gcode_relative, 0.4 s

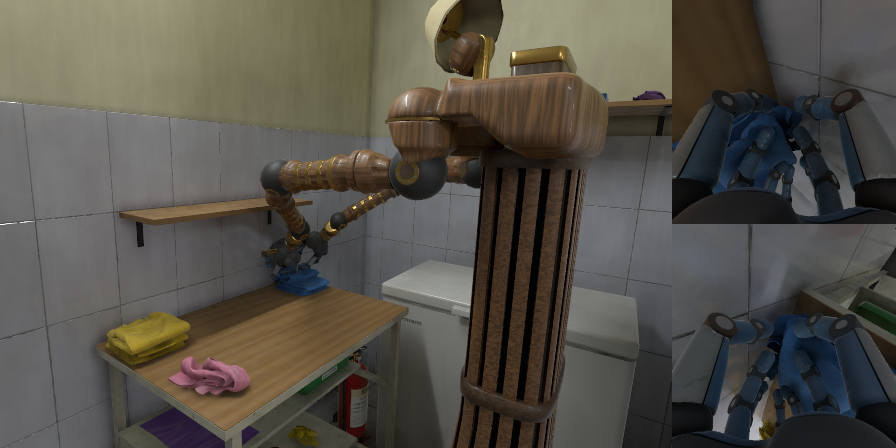R 895 -302 93, 64 21 -73, -70 54 -46, 43, tips 0 -32 179, 31 0 179, 0 31 179, -31 0 179. L 894 -153 94, 65 -21 -73, 70 55 46, 44, tips 0 32 179, 31 0 179, 0 -32 178, -32 0 179. Base. Camera -273 1060 592, 57 -81 -17, -81 -58 3

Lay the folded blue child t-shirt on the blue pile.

T1 G91 G1 X0.8 Y-2.3 Z-0.3 A-0.3 B1.0 C0.0 S44.1
T2 G91 G1 X-0.4 Y0.8 Z-0.5 A0.1 B0.8 C0.1 S44.5
